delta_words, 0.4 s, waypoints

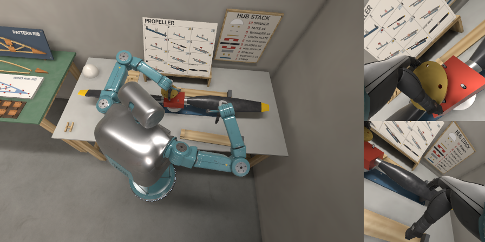R 268 906 549, 0 100 0, 31 0 95, 96, tips 15 -22 118, 21 115 118, 4 117 120. L -45 992 773, 0 100 -5, -6 -5 -100, 96, tips 15 17 120, 21 -115 118, 4 -114 121. Base. Camera 1199, 4 88 47, 100 -4 0

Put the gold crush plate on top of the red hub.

R right 0t500500500 L right 25 down 3 near 15 tipnear 1 tipright 1t499469505i499519505m501515503 B500500500
